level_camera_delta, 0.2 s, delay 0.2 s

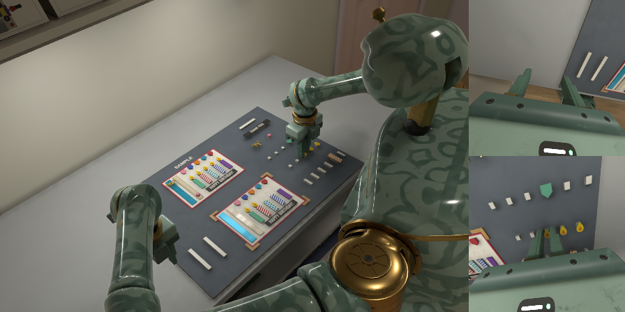R 137 865 949, 0 100 0, 72 0 69, 13. L -228 784 512, 0 100 0, 72 0 69, 60. Base. Camera 893, -6 67 74, 100 8 0

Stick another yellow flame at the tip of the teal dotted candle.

R500496501500500500499 L500500500 B500500500
